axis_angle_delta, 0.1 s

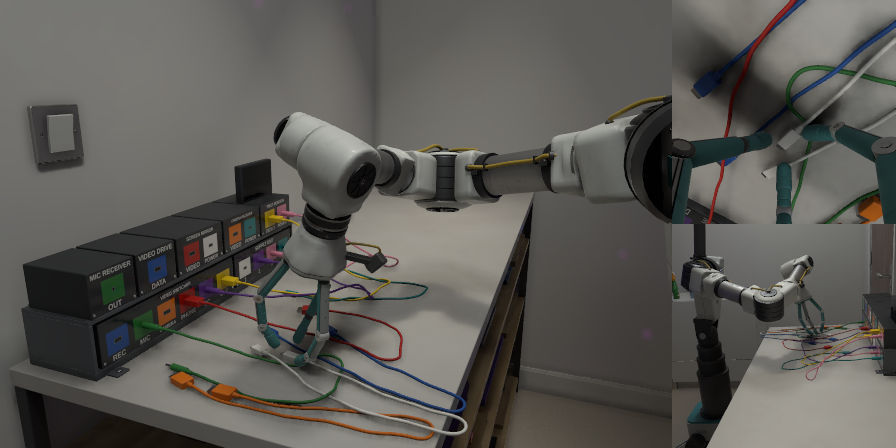R 540 -95 25, 34 -14 -93, 14 99 -9, 33, tips 0 -20 199, 26 12 201, -17 10 200. Base. Camera 199 548 393, 37 -89 -25, -93 -38 -1

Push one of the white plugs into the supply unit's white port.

position: 0.5 -0.4 -0.4; rotation: 0.37 0.92 0.14 0.3; gripper: 3.2; thumb: 0.0 0.0 0.0; index: -0.2 -0.2 0.0; middle: 0.0 0.0 0.0
